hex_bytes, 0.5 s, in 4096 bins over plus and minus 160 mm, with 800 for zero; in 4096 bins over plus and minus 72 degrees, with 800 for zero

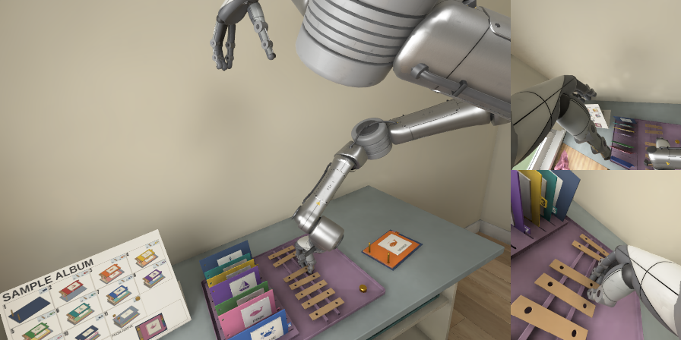R 61 669 666, 0 100 0, -39 0 92, 15, tips 16 36 134, 25 66 136, 7 68 135, -11 62 132. L -14 -16 618, 0 100 0, 87 0 -49, 104, tips 9 10 133, 25 -112 135, 6 -113 135, -11 -113 131. Base. Camera 690, -7 38 92, 98 18 0

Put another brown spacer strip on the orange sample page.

6FD77354F7FE8028BAFF1800800800800800800800800800800800800800800800800800800000800800800800800800800800800800800800800800800
